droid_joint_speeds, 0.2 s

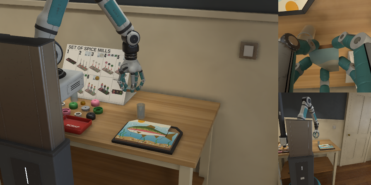R joints 42 15 131 1 34 -75, 347 -256 155, 0 1 -100, 85 53 1, 46, tips 0 -28 146, 31 -10 146, 19 26 147, -20 27 146, -29 -9 146. Torso joints 783. Base. Camera -1039 -856 781, 85 34 -40, 37 -93 -1

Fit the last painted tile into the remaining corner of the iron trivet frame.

[0.64, 0.47, -0.38, 0.00, -0.09, -0.63, 0.80, 0.000, 0.000, 0.000, 0.000, 0.000, 0.000, 0.000, 0.000, 0.000, 0.000, 0.000, 0.000, 0.000, 0.000, 0.000, 0.000, 0.000, 0.000, 0.00]
